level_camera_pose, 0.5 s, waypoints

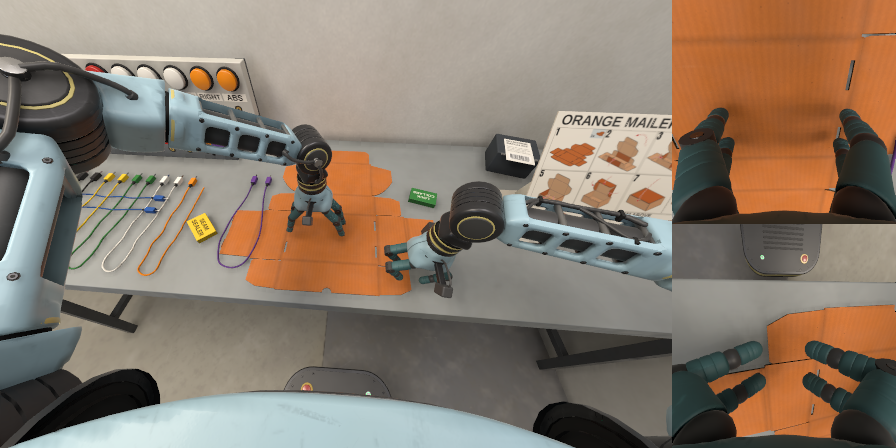R 156 469 216, -21 98 2, -98 -21 6, 36, tips 19 -26 111, 19 26 111, -19 26 111, -19 -26 111. L -51 468 351, -1 100 -1, -100 -1 9, 112, tips 19 66 131, 19 -66 131, -19 -66 131, -19 66 131. Base. Head 4 53. Camera 500, 0 80 60, 100 0 0
R539617304479598502402479506036t500500500i500500500m500500500r500500500 L487617338499600499400499509112t500500500i500500500m500500500r500500500 B500500500 E500500

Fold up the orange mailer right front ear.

R539617304480598502402480506036 L488623338500600500400500506112
